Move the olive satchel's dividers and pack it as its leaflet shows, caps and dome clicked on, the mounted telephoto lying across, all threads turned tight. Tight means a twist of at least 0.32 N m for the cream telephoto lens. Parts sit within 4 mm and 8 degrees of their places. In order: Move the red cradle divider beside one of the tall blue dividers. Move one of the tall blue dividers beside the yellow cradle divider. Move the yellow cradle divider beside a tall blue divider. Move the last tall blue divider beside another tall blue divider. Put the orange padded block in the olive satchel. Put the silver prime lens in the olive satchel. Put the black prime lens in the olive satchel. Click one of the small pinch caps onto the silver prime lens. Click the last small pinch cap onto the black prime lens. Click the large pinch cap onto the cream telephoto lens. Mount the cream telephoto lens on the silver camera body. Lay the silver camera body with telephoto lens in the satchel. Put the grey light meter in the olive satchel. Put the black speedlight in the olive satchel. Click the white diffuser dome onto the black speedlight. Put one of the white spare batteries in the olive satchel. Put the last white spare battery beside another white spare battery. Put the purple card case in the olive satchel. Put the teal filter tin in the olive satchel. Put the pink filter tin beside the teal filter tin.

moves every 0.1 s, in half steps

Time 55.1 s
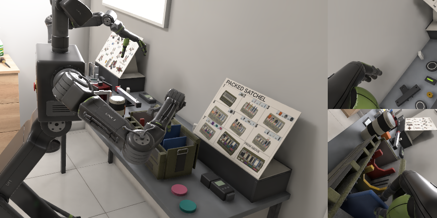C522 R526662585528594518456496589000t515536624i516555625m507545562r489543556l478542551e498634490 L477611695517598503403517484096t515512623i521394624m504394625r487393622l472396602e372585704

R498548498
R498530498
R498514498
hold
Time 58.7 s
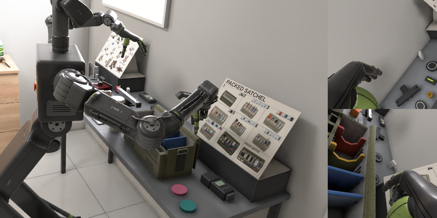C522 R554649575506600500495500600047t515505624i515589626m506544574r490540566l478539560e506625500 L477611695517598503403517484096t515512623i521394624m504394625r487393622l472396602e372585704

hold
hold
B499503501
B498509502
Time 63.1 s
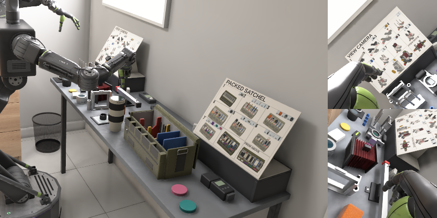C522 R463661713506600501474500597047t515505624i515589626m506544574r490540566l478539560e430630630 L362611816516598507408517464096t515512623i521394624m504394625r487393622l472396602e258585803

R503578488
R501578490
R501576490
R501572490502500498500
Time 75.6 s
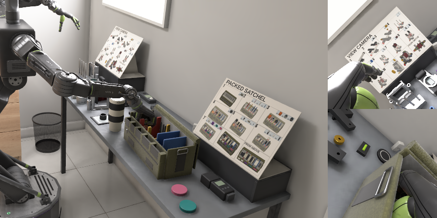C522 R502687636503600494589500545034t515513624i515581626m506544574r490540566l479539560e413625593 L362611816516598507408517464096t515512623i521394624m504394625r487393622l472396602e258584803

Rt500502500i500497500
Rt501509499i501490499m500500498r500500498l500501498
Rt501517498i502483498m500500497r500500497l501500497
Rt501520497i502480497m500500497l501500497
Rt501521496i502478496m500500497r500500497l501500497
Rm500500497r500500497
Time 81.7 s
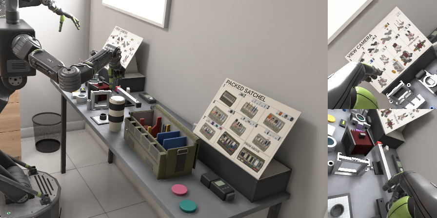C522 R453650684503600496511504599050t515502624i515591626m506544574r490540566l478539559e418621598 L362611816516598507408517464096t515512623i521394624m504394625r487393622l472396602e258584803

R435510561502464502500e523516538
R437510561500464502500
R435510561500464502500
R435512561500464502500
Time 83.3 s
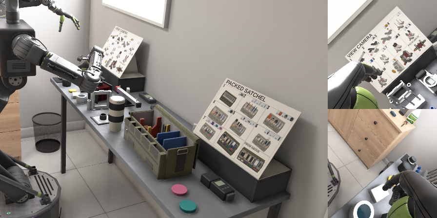C522 R402673733501600497422503563050t515502624i515591626m506544574r490540566l478539559e427641650 L362611816516598507408517464096t515512623i521394624m504394625r487393622l472396602e258584803

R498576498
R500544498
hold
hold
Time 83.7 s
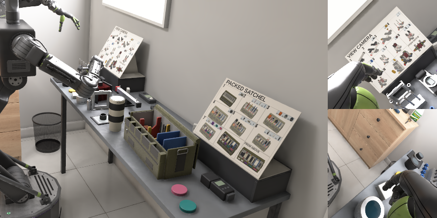C522 R402683733501600497422502562050t515502624i515591626m506544574r490540566l478539559e425646649 L362611816516598507408517464096t515512623i521394624m504394625r487393622l472396602e258584803

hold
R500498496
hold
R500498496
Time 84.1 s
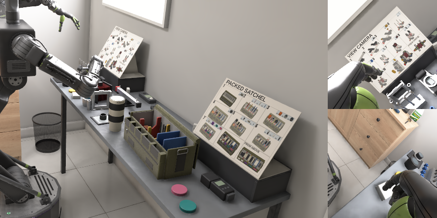C522 R402683733501600497422502562050t515502624i515591626m506544574r490540566l478539559e425645648 L362611816516598507408517464096t515512623i521394624m504394625r487393622l472396602e258584803

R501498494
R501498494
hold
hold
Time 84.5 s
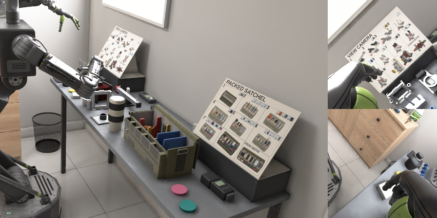C522 R402683733501600497422502562050t515502624i515591626m506544574r490540566l478539559e425645648 L362611816516598507408517464096t515512623i521394624m504394625r487393622l472396602e258584803

R532502479500500498500
R559508463
R557520465
R536532477
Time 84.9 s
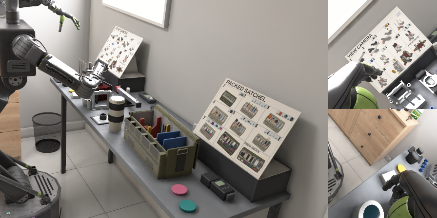C522 R410685728502600497422503563050t515502624i515591626m506544574r490540566l478539559e425645643 L362611816516598507408517464096t515512623i521394624m504394625r487393622l472396602e258584803

R517534487
R502528496
R498516500
hold
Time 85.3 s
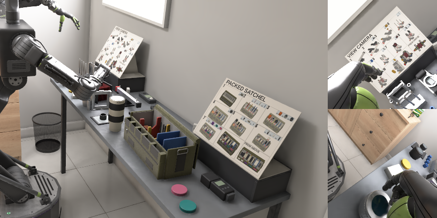C522 R413692726501600497422503562050t515502624i515591626m506544574r490540566l478539559e424647642 L362611816516598507408517464096t515512623i521394624m504394625r487393622l472396602e258585803

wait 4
R498498498
hold
R498498498
hold
hold
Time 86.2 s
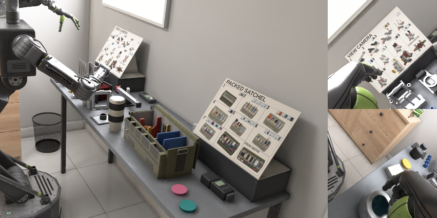C522 R413692726502600497422503562050t515502624i515591626m506544574r490540566l478539559e424647642 L362611816516598507408517464096t515512623i521394624m504394625r487393622l472396602e258584803

Rt500505500i500496500
hold
Ri500496500
Rt500504500i500496500
Rt500504500i500496500
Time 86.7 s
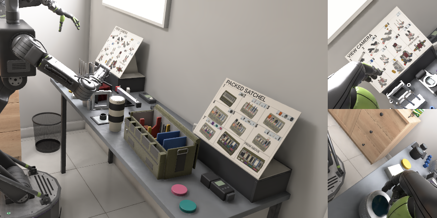C522 R413692726502600497422503562042t515508624i515586626m506544574r490540566l478539559e424647642 L362611816516598507408517464096t515512623i521394624m504394625r487393622l472396602e258584803

Rt500504500i500496500
Rt500504500i500496500
Rt500504500i500496500
Rt500499500i500495500
Rt500504500
Rt501512499i501489499m500500498r500501498l501500498
Rt501521497i501482497m500500497r500500497
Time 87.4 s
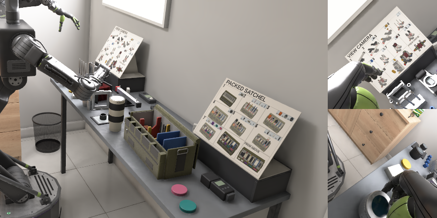C522 R413692726502600497422503562036t515511624i515581626m506544573r490540565l479539558e424647642 L362611816516598507408517464096t515512623i521394624m504394625r487393622l472396602e258584803

Rt502521497i502481497m500500497l501500497
Rt502523497i502479497m500500497r500500497
Rt501522497m500500497r500500497l500500498
Rm500500497l500500498
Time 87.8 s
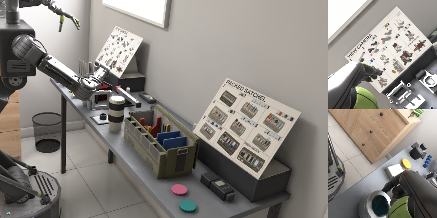C522 R413692726501600497422503562035t515512624i515580626m506544569r491540561l479539556e424647642 L362611816516598507408517464096t515512623i521394624m504394625r487393622l472396602e258584803

Rm500500497r499500497l500501498
R500484498
R498458498m500500497r500501497l500501498
R498428498
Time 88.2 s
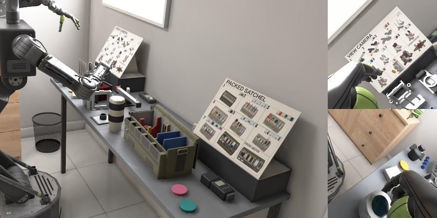C522 R413686726501600497422503562035t515512624i515580626m506544566r490540558l479541553e425646642 L362611816516598507408517464096t515512623i521394624m504394625r487393622l472396602e258585803

R498404498m500500497r500501498l500501498
R500394498e523452512
R500390498e523448514
R500388498t502522497m500501499r500501499l500501499e521448518
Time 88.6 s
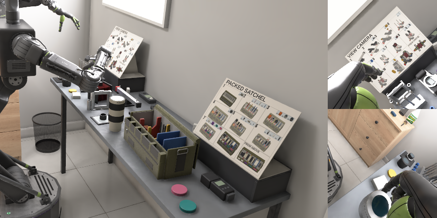C522 R413664727502600497422503563035t515512624i516580626m506544563r490541557l478541552e429636643 L362611816516598507408517464096t515512623i521394624m504394625r487393622l472396602e258584803

R498388498
R507400487498506500500
R523422470498516500500r499501499
R536450453500526500500
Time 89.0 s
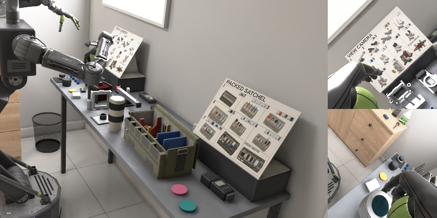C522 R416645723502600497427504569035t515512624i515581626m506545563r490542556l478542551e433627644 L362611817516598507408517464096t515512623i521394624m504394625r487393622l472396602e258584803

R547474444502534500500
R551490440500538500500
R553494440500538500500
R551492440500536500500
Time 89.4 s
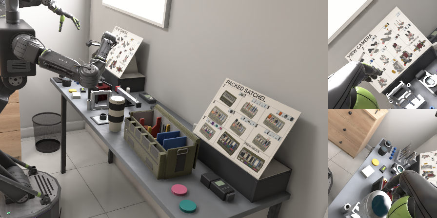C522 R428643710501600497449503586035t515512624i515581626m506545563r490542555l478542551e431625628 L362611816516598507408517464096t515512623i521394624m504394625r487393622l472396602e258585803

R551492440500536500500
R551492440500538500500
R551492440500538500500
R551492438500538500500e475480436
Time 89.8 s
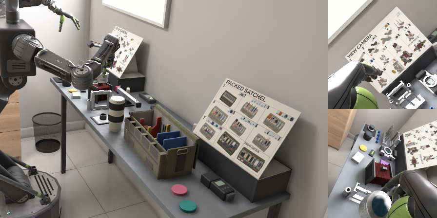C522 R439642698499600497475503597035t515512624i515581626m506545563r490542555l478542551e427623614 L362611816516598507408517464096t515512623i521394624m504394625r487393622l472396602e258585803

R551492440500538500500
R551492440500536498500
R549492440500536498500
R551492440500538500500
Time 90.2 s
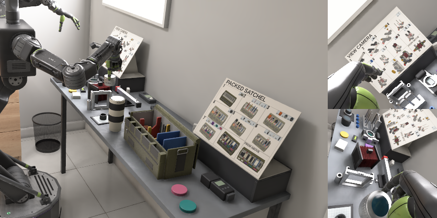C522 R451641685499600497503503600035t515512624i515580626m506545563r490542555l478542551e421619602 L362611816516598507408517464096t515512623i521394624m504394625r487393622l472396602e258585803

R551492440500538500500
R551492442500538500500
R551490440500538498500
R551490440498536498500
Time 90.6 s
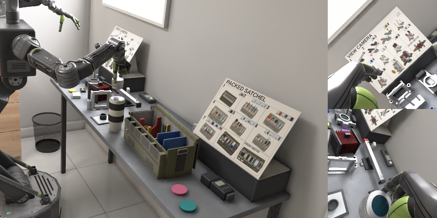C522 R462639672498600498531502595035t515512624i515580626m506545563r490542555l478542551e416615594 L362611816516598507408517464096t515512623i521394624m504394625r487393622l472396602e258584803

R549492440498536500500
R549492442500538500500
R549492442500538498500
R549490440500538498500
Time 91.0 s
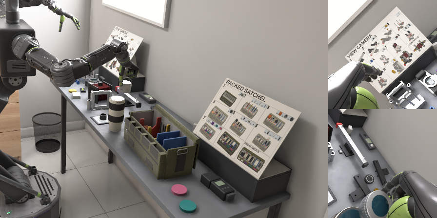C522 R474639660498600498556503583035t515512624i515580626m506545563r490542555l478542551e412613590 L362611816516598507408517464096t515512623i521394624m504394625r487393622l472396602e258584803

R551490440500538500500
R551490442500538500500
R549492442500536498500
R549492442500536498500
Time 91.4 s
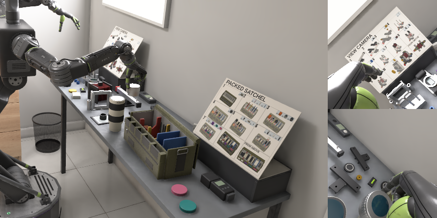C522 R485637647498600500577502564035t515512624i515580626m506545563r490542555l478542551e411612588 L362611816516598507408517464096t515512623i521394624m504394625r487393622l472396602e258584803

R549492442500538500500
R549490442500538500500
R551490442498538498500
R551490442498538498500e511496511
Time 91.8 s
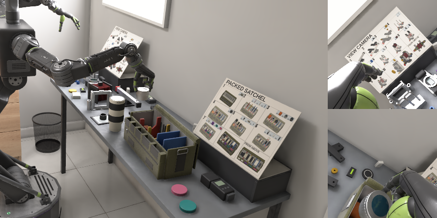C522 R497636634498600500592502540035t515512624i515580626m506545563r490542555l478542551e413612590 L362611816516598507408517464096t515512623i521394624m504394625r487393622l472396602e258584803

R549492444500536500500
R549490442500536500500
R549492442498538498500
R547502446498536498500
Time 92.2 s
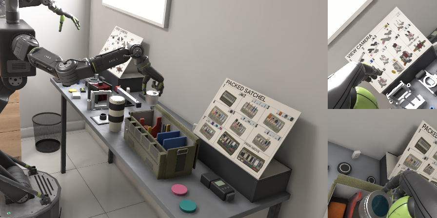C522 R508635621498600501599502513035t515512624i515580626m506545563r490542555l478542551e417612594 L362611816516598507408517464096t515512623i521394624m504394625r487393622l472396602e258584803

R542520451498532500500
R529542464500524500500
R513562485
R500556496498502498500
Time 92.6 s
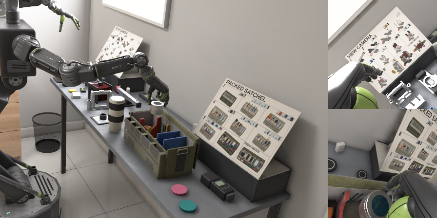C522 R514646615497600502600503499035t515512624i516581626m506545563r490542555l478542551e419614597 L362611816516598507408517464096t515512623i521394624m504394625r487393622l472396602e258584803

R496526500
hold
hold
hold
hold
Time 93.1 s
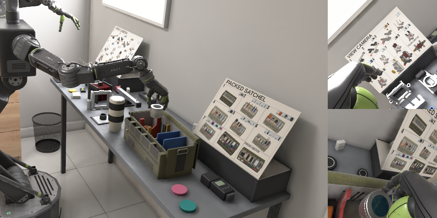C522 R514648615498600501600502499035t515512624i516581626m506545563r490542555l478542551e418615597 L362611816516598507408517464096t515512623i521394624m504394625r487393622l472396602e258584803

hold
R496494504
hold
hold
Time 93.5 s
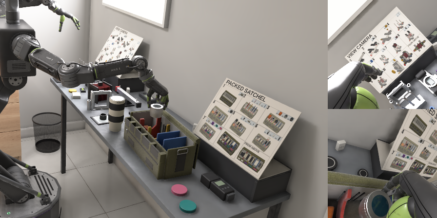C522 R513648616498600501600502499035t515512624i515581626m506545563r490542555l478542551e418615597 L362611816516598507408517464096t515512623i521394624m504394625r487393622l472396602e258584803

hold
R496520500
R496546500
R498566500
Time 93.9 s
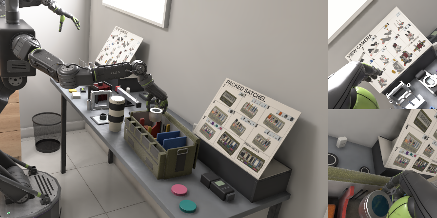C522 R513655616498600501600502499035t515512624i515581626m506545563r490542555l478542551e417616596 L362611816516598507408517464096t515512623i521394624m504394625r487393622l472396602e258584803

R498574502500502500500
R498580502
R498580500500500502500
R496578500
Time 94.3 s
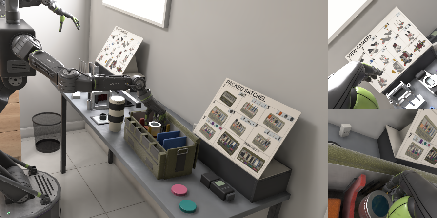C522 R513673616497600501600503498035t515512624i515581626m506545563r490542555l478542551e417621596 L362611816516598507408517464096t515512623i521394624m504394625r487393622l472396602e258584803

R496574502e501518508
R496562500
R498546500
R498534502
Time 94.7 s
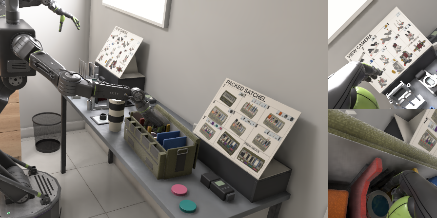C522 R513687616497600501600504499035t515512624i516581626m506545563r490542555l478542551e417626598 L362611816516598507408517464096t515512623i521394624m504394625r487393622l472396602e258584803

R498518500
R498506500
hold
hold
hold
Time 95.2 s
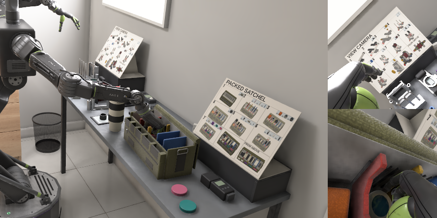C522 R513689616497600501600503498035t515512624i515580626m506545563r490542555l478542551e417627599 L362611816516598507408517464096t515512623i521394624m504394625r487393622l472396602e258584803

R498498500t501511499i500489499
Rt500501500i500500501
Rt500498500i500502500
Rt500496500i501504500
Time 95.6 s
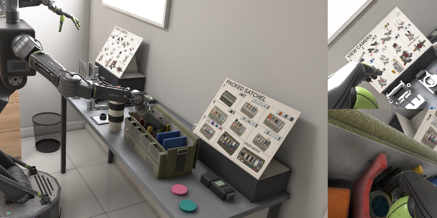C522 R513689616497600501600503499038t515510624i515582626m506545563r490542555l478542551e417627599 L362611816516598507408517464096t515512623i521394624m504394625r487393622l472396602e258584803

Rt500495500i500505499m500499503r500499502l500499501
Rm500499506r500498506l501498505
Rt500498500r500499505l500499503
Rm500500506r500499503l501498505
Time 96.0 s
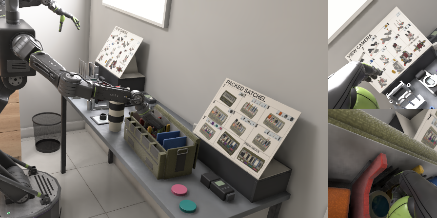C522 R513689616497600501600503499044t515506624i515587625m506544568r490541560l478541555e417627599 L362611816516598507408517464096t515512623i521394624m504394625r487393622l472396602e258584803

R498488500m500500506r500500502l500500503
R498470500l500500502
R498448500r500500502l500500502
R496430500r500500502
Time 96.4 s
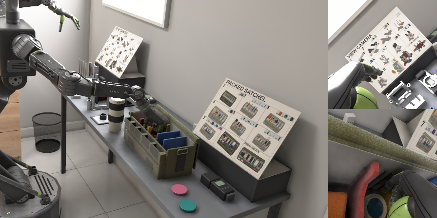C522 R513681616497600501600503499044t515506624i515587625m506544574r490540563l478540558e417625598 L362611816516598507408517464096t515512623i521394624m504394625r487393622l472396602e258584803

R496418498m500500501
R498410500r500500502l501500501
R498404500r500500502
R498402500
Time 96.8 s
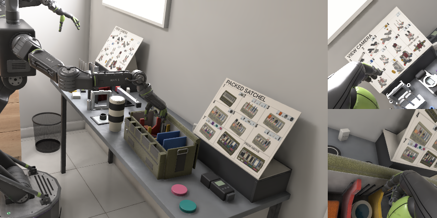C522 R513662616497600501600503498044t515506624i515587625m506544574r490540565l479540559e417619596 L362611816516598507408517464096t515512623i521394624m504394625r487393622l472396602e258584803

R498408500r500500501l500499501
R498418500
R498442500
R498470500
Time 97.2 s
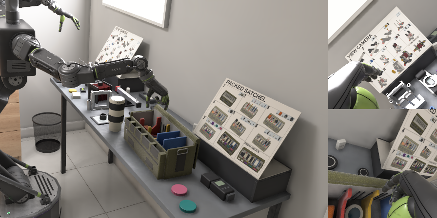C522 R513648616497600501600503498044t515506624i515587625m506544574r490540566l478539560e418615597 L362611816516598507408517464096t515512623i521394624m504394625r487393622l472396602e258584803

hold
Rl501500500
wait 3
Li499500500m500507500r500502500
Li497500500m500533494r500520501l501508504
